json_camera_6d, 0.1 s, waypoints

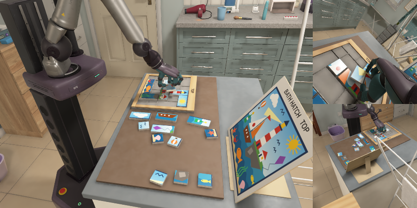R 64 -78 1010, 5 81 59, 100 -8 3, 23, tips 17 21 107, 17 72 108, 7 45 63, -10 42 56, -22 41 51. Camera 579, -5 -81 -58
{"arm": {"position": [0.064, -0.078, 1.010], "rotation": [-0.069, -0.582, 0.810, 0.997, -0.078, 0.029], "gripper": 0.023, "thumb": [0.017, 0.021, 0.107], "index": [0.017, 0.072, 0.108], "middle": [0.007, 0.045, 0.063], "ring": [-0.010, 0.042, 0.056], "little": [-0.022, 0.041, 0.051]}}

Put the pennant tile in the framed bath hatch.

{"arm": {"position": [0.088, -0.098, 1.049], "rotation": [0.122, -0.581, 0.805, 0.991, 0.032, -0.128], "gripper": 0.008, "thumb": [0.017, 0.029, 0.104], "index": [0.019, 0.062, 0.104], "middle": [0.007, 0.045, 0.063], "ring": [-0.010, 0.043, 0.056], "little": [-0.021, 0.041, 0.051]}}
